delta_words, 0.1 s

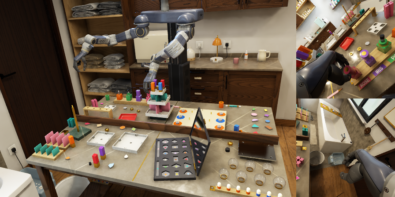R -559 481 1740, -1 100 -1, -87 -1 -50, 26, tips 15 26 124, 23 67 126, 6 67 125, -10 40 66, -22 39 60. L -54 641 1585, 0 100 -5, 51 5 86, 25, tips 15 -25 124, 24 -66 125, 6 -64 125, -10 -43 56, -22 -42 51. Base. Camera 752, -4 40 91, 100 9 0

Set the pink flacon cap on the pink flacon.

R right 0 open 1t500501500i500500500m500500500r500501499l500500500 L right 0 open 4t500503500i500497500m500497500r500500500l500500500 B500500500
